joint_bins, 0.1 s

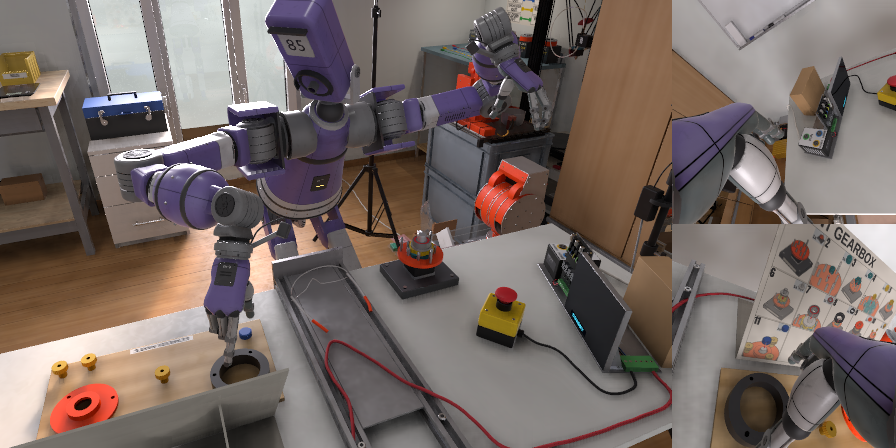R joints 132 69 -94 103 59 -79 71, 577 -375 108, 0 1 -100, 84 -55 -1, 72, tips 15 -12 123, 15 106 124, 6 44 74, -10 40 66. L joints 151 82 -61 119 89 -116 51, 380 372 335, 0 0 -100, -94 -34 0, 96, tips 15 12 123, 21 -106 124, 4 -106 125, -13 -107 122. Torso joints 295. Base. Camera 1212 -469 688, -79 35 -50, 41 91 -1

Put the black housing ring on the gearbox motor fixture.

123 128 127 127 124 133 130 190 128 128 128 128 128 128 128 128 128 128 128 128 128 128 128 128 128 128 128 255 128 128 128 128 128 128 128 128 128 128 128 128 128 128 128 128
